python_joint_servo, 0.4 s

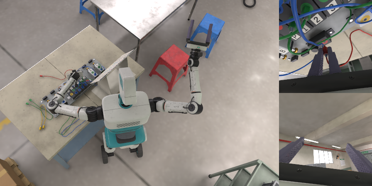R joints 38 144 -18 104 -16 -25 -14, 382 -534 862, 74 -25 62, -13 -96 -23, 128. L joints 55 64 -65 105 45 -63 54, 582 363 92, 60 8 -79, -13 99 0, 14. Torso joints 390. Base. Camera -562 187 1995, 41 -18 -90, -19 -98 10
right.servo_j([0.670, 2.514, -0.306, 1.814, -0.273, -0.433, -0.245])
right.gripper.move(0.128)
left.servo_j([0.962, 1.119, -1.126, 1.841, 0.782, -1.100, 0.940])
left.gripper.move(0.014)
torso.move(0.390)
base.move(0.000, 0.000, 0.000)

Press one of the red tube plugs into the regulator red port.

right.servo_j([0.669, 2.513, -0.306, 1.814, -0.273, -0.434, -0.245])
left.servo_j([0.960, 1.103, -1.137, 1.837, 0.748, -1.116, 0.945])
left.gripper.move(0.000)
